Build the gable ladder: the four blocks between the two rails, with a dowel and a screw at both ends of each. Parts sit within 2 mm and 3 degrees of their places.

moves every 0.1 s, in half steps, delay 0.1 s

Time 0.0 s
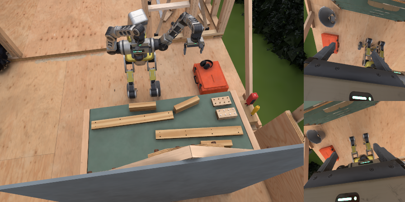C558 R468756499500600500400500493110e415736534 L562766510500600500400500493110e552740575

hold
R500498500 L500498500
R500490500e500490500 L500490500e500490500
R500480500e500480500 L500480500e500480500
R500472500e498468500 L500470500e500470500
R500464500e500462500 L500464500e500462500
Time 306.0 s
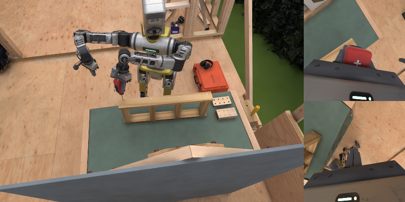C558 R388758457500600500419500558000e362729519 L440732407473592470425499566041e522705431

hold
hold
hold
hold
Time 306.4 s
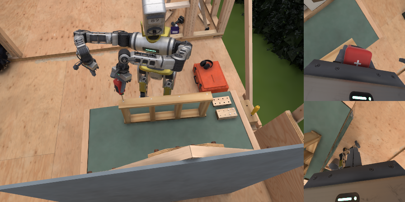C558 R388758457500600500419500558000e362729519 L440732407473592470425499566041e522705431

hold
L495528497
L495516497
L496492499
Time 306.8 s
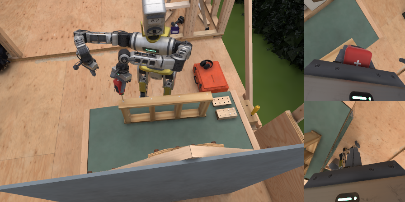C558 R388758457500600500419500558000e362729519 L439732407473592471425499566041e522705431

L496470501
L500462502
L500466502
L500482500
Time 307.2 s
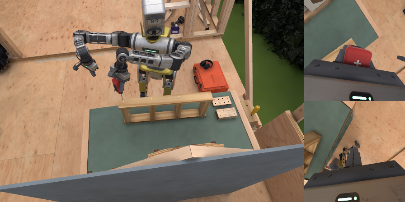C558 R388758456500600500419500558000e362729519 L439727407475593473427500568041e519703433

hold
hold
hold
B500500504
B500500514
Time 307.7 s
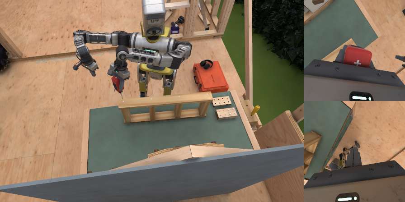C558 R388758457500600500419500558000e362729519 L439725407475593473427500568041e518702434

B500500528
R502500498 L504500499 B500500542
R504500497 B500500555
L504498499 B500500564
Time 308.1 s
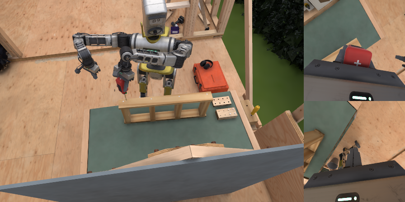C558 R392758449500600500415500552000e363729509 L447725403477593471422500562041e525702436

B500500571
B500500574
B500500574
B500500570
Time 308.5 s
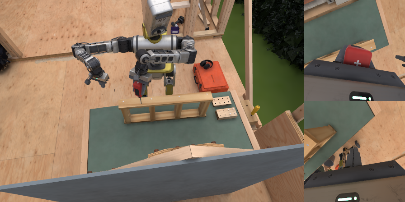C558 R409758430500600500406500534000e368729483 L472725396483593467411500545041e542702444

R500500500 B500500563
B500500554
B500500542
B500500528
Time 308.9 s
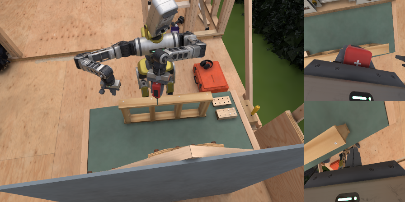C558 R428758416500600500401500515000e377729460 L496725395489593464404500528041e555702455

R496502503 B500500513
L496500501
hold
L498498500
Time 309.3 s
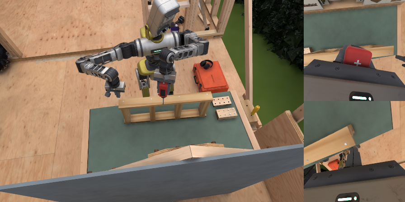C558 R433758413500600500401500510000e380729454 L503725395491593464403500522041e558702458

hold
hold
hold
L512500502
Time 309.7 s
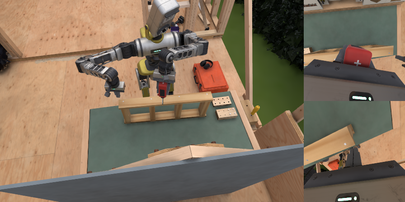C558 R433758413500600500401500510000e380729454 L502725395491593464403500523041e558702458

L529504502498498500500
L555510504496496499500
L577516505495494497500
L596520507496494499500
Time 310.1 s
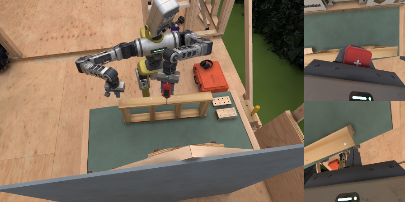C558 R433758413500600500401500510000e380729454 L511727396493592461402501521041e564703458

L604522508494494499500e593516529
L608522509494492497500
L608522509494492497500
L606522507494492497500
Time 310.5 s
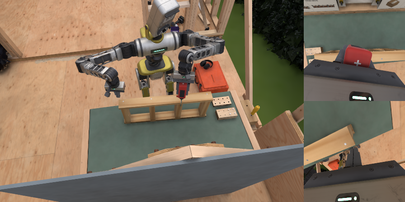C558 R433758413500600500401500510000e380729454 L533732397497590457401504515041e583707464

L606522507494492497500
L608522509494492497500e567524549
L608522509494492497500e564524554
L606522509494494497500e558526554
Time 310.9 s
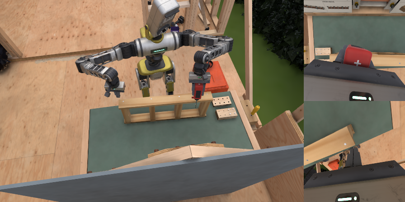C558 R433758413500600500401500510000e380729454 L556737398501588452401506510041e599713473

L606522507494494497500e552530553
L608522507494492497500e546530554
L606522509494492497500e542530557
L607524513494492497500e538530555
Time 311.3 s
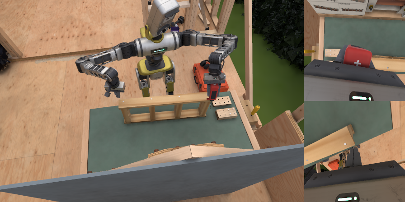C558 R433758413500600500401500510000e380729454 L579742400505585448400508504041e611719485

L605524518494492497500e534528558
L602526524494492497500
L599526533495492495500
L595530543497492496500
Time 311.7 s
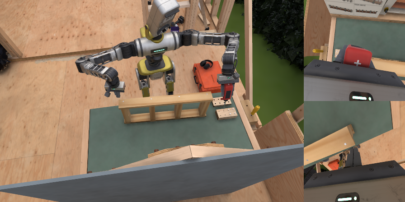C558 R433758413500600500401500510000e380729454 L601748404510583444401511498041e618726497

L590532552497494496500
L583534561499494496500
L578534568501492496500
L571534575501492496500
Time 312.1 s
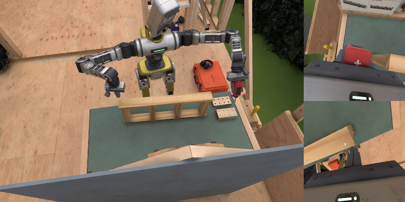C558 R433758413500600500401500510000e380729454 L622756417516582445401514492041e624734516

L568536579504494497500
L566538580504494497500
L567544575506494497500
L572550565506494499500
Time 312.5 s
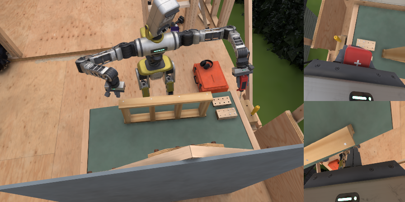C558 R433758413500600500401500510000e380729454 L636765434520583447402516488041e623738533

L576556552506492503500
L575564534509492509500
L575570516512494510500
L574574496512496512500
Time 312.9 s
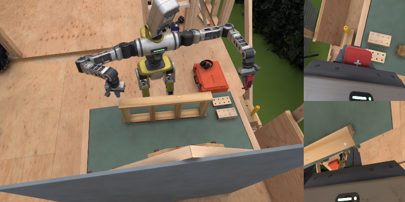C558 R433758413500600500401500510000e380729454 L651777442519586453402513484041e622739537

L570574482510494515500
L561568471510494515500
Re500502500 L550560467510496513500e504498411
L535542473507498509500
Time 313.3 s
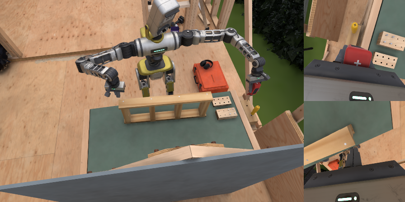C558 R433758413500600500401500510000e380729454 L665793437510591461402503482041e624740525

L522520481505498505500
L507508493
L502500498
hold
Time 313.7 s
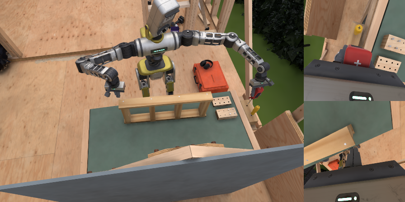C558 R433758413500600500401500510000e380729454 L669798434507593464402500481041e624740513

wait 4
L498496498
hold
hold
hold
L500508502
L500518502
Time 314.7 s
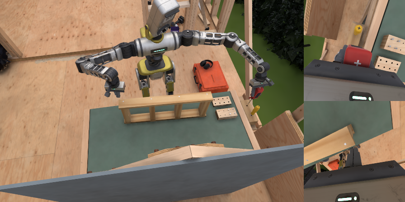C558 R433758413500600500401500510000e380729454 L669797434507593464402500481041e624740513

L500526502
L500526500
L500526500
L500528500
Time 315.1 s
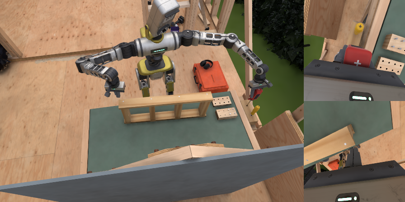C558 R433758413500600500401500510000e380729454 L669803434507593464402500481041e623741512

L500536500
L500546500
L500550500
L500546502
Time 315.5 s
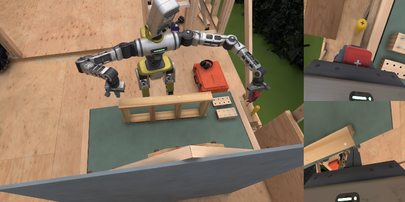C558 R433758413500600500401500510000e380729454 L669811434507593464402500481041e623744511

L498534500
L498520500
L500508500
L500502502
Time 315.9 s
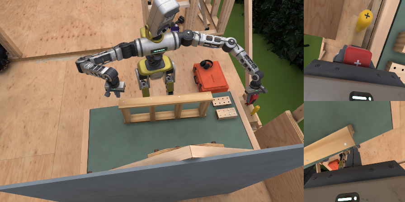C558 R433758413500600500401500510000e380729454 L669819434508593464402500481041e623747509

hold
hold
R499502494502502498540 L500502498
R496506486505506493540 L501502496504500501500
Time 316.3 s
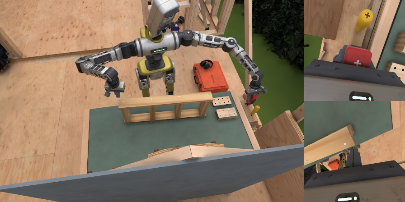C558 R433758412501600500401500511015e380729454 L669819434507593463402500481041e623747509

R494512475512512488540 L501502494506500501500
R491516463516518484540 L501500494506500501500
R489520453520520481540
R489520449521522479540 L499502496500500500524
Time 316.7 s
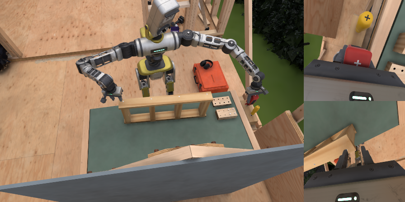C558 R432761407510599509403508521040e381730453 L669819433507594467402500481041e622748505

R489522449521522479540
R489522449521524479527 L500502498
R489520447521524479500
R488518445521524477500
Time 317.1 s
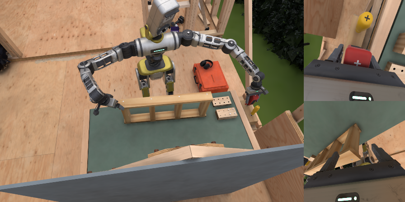C558 R429765396529593522410519539100e384732448 L669819433507594466402500481065e622748505

R489518447519524477500
R489520447519524479500 L500500498
R489520449521522479500 L500490498
R490520455521522479500 L500472498
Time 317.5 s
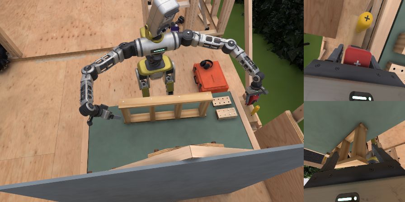C558 R427769385548583529422525557100e390734441 L669819433507594467402500481065e622748505

R491518467521524479500 L500444500
R491518477521524479500 L500420500e506466513
R492520489521524479500 L500408502502500502500e505464507
R496522499521524479500 L500412502505498505500e499470494
